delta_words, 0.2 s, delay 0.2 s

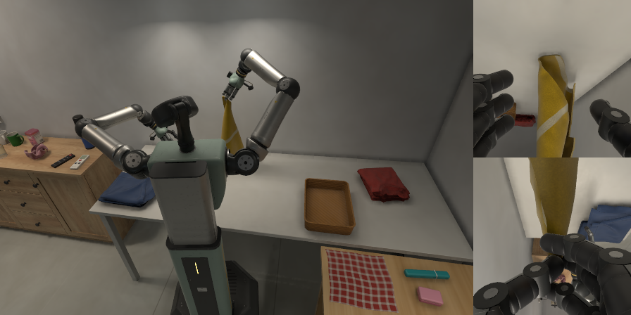R -91 598 1422, -54 83 15, -15 8 -99, 0, tips 0 1 141, 23 -1 142, 0 14 151, -23 -9 141. L -428 871 1416, 65 76 -1, 3 0 100, 69, tips 0 44 145, 23 -42 147, 0 -43 147, -23 -42 146. Base. Camera 1108, -4 58 81, 100 7 0

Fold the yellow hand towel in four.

R right 0 tipaway 0t500514492i500500500m500474489r500500500 L right 0 tipaway 0 open 1t500500500i500500500m500500500r500500500 B453411436
